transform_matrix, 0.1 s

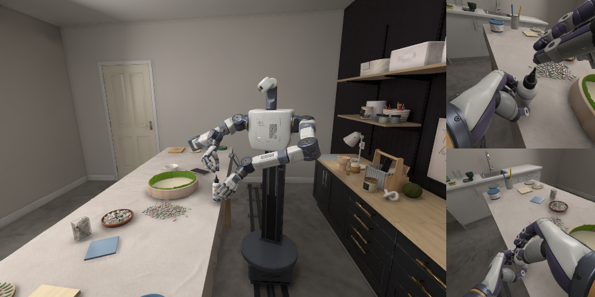R 583 -159 178, 29 58 -76, 89 -45 0, 4, tips 15 37 124, 24 55 125, 6 56 125, -10 42 56, -22 42 51. L 586 -151 51, 16 -70 -70, -98 -22 0, 37, tips 15 -19 124, 21 -71 126, 4 -71 126, -12 -64 122, -28 -66 109. Base. Camera 1510 325 543, -88 -42 -24, -42 91 -2
right matrix: 0.345 0.893 0.290 0.583 0.680 -0.451 0.579 -0.159 0.647 -0.002 -0.762 0.178; gripper: 0.004; thumb: 0.015 0.037 0.124; index: 0.024 0.055 0.125; middle: 0.006 0.056 0.125; ring: -0.010 0.042 0.056; little: -0.022 0.042 0.051
left matrix: 0.153 -0.975 0.160 0.586 -0.679 -0.222 -0.700 -0.151 0.718 -0.002 -0.696 0.051; gripper: 0.037; thumb: 0.015 -0.019 0.124; index: 0.021 -0.071 0.126; middle: 0.004 -0.071 0.126; ring: -0.012 -0.064 0.122; little: -0.028 -0.066 0.109
base: 0.000 0.000 0.000

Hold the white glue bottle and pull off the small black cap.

right matrix: 0.344 0.893 0.290 0.583 0.680 -0.450 0.578 -0.158 0.647 -0.002 -0.763 0.179; gripper: 0.000; thumb: 0.016 0.048 0.121; index: 0.023 0.050 0.123; middle: 0.006 0.051 0.123; ring: -0.011 0.042 0.057; little: -0.021 0.042 0.051
left gripper: 0.022; thumb: 0.016 -0.037 0.121; index: 0.021 -0.061 0.123; middle: 0.004 -0.064 0.124
